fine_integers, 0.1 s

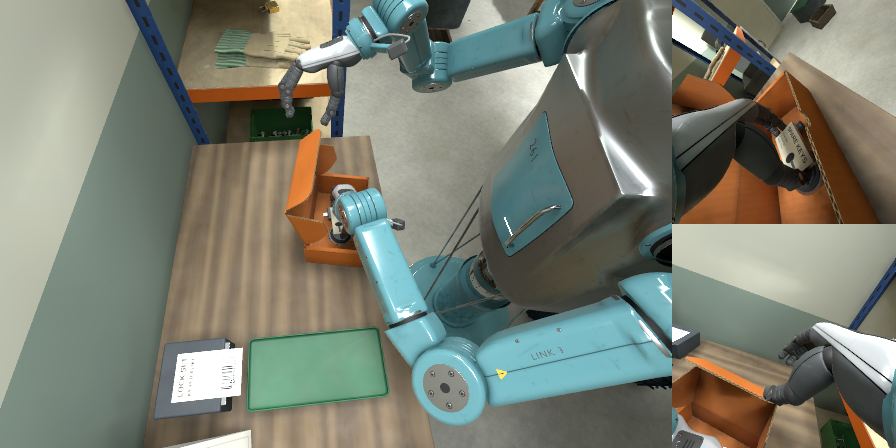R 544 -74 284, 19 43 -88, 98 2 22, 49, tips 15 15 125, 22 79 126, 4 79 125. L 467 -6 38, 14 4 -99, -26 97 1, 72, tips 15 -3 124, 21 -90 125, 4 -90 125. Base. Camera 449 376 684, 4 -49 -87, -99 -12 2
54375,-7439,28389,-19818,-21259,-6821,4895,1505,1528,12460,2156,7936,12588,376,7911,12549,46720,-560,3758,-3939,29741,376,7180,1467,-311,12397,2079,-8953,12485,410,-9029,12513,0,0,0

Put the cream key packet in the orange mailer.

55914,-5311,27978,-19846,-21383,-7045,5751,1514,1085,12454,2152,8289,12590,380,8292,12538,46500,-356,5544,-3956,29741,336,7333,1468,-273,12407,2079,-9104,12487,410,-9094,12516,8,25,-2
